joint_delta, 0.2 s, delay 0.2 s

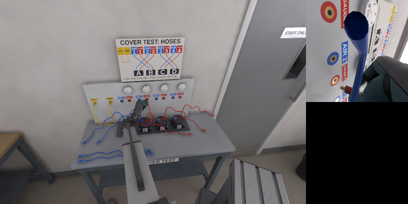R joints 49 72 165 49 70 -74, 411 -671 1074, -40 -91 -12, 22 -22 95, 0, tips 15 38 121, 16 61 122, 7 33 78, -8 29 73, -17 28 66. Torso joints 699. Base. Head -64 35. Camera -9 90 1696, 35 -74 -58, -90 -43 0

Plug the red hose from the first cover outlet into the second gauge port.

R509487501441504500500t502514495i502487497m500500500r500500497l502501502 B500500500
